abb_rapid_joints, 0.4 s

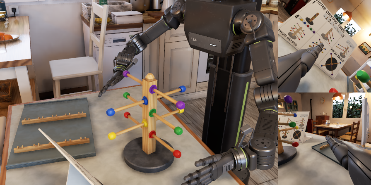R joints 34 42 -51 105 40 -32 61, 552 -62 98, 12 69 -71, 98 5 21, 25, tips 47 87 62, 22 120 81, 4 129 85, -15 122 82, -34 103 71. L joints 27 37 4 52 114 -51 5, 631 420 122, 45 -89 -7, -88 -45 12, 25, tips 47 -87 62, 23 -121 81, 3 -129 86, -15 -122 82, -33 -103 71. Torso joints 699. Base. Camera 1090 821 611, -53 -73 -44, -81 59 0
T_ROB_R: MoveAbsJ [34.5,41.9,-51.3,105.1,40.2,-31.9,61.4], vmax, fine, tool0;
T_ROB_R: g_MoveTo 24.7;
T_ROB_R: Set_thumb [46.8,87.3,62.3];
T_ROB_R: Set_index [22.4,120.3,81.1];
T_ROB_R: Set_middle [4.1,128.9,85.4];
T_ROB_R: Set_ring [-14.6,121.5,81.9];
T_ROB_R: Set_little [-33.9,103.3,71.4];
T_ROB_L: MoveAbsJ [26.9,37.1,4.3,52.0,113.5,-51.2,5.2], vmax, fine, tool0;
T_ROB_L: g_MoveTo 24.9;
T_ROB_L: Set_thumb [46.9,-87.2,62.5];
T_ROB_L: Set_index [22.5,-121.0,81.1];
T_ROB_L: Set_middle [3.2,-128.6,86.1];
T_ROB_L: Set_ring [-15.0,-121.9,81.8];
T_ROB_L: Set_little [-33.3,-103.4,71.2];
Set_torso [699.2];
Set_base [0.0,0.0,0.0];

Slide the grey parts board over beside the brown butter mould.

T_ROB_R: MoveAbsJ [33.7,45.3,-50.7,106.7,52.3,-22.3,60.9], vmax, fine, tool0;
T_ROB_R: g_MoveTo 24.2;
T_ROB_R: Set_thumb [46.4,86.9,62.3];
T_ROB_R: Set_middle [4.0,129.0,84.9];
T_ROB_R: Set_ring [-14.6,121.5,82.0];
T_ROB_R: Set_little [-33.9,103.4,71.3];
T_ROB_L: MoveAbsJ [26.9,37.1,4.3,51.9,113.5,-51.2,5.2], vmax, fine, tool0;
T_ROB_L: g_MoveTo 25.0;
T_ROB_L: Set_thumb [46.7,-87.3,62.5];
T_ROB_L: Set_middle [3.2,-128.7,86.0];
T_ROB_L: Set_ring [-14.4,-121.2,82.2];
T_ROB_L: Set_little [-33.3,-103.5,71.1];
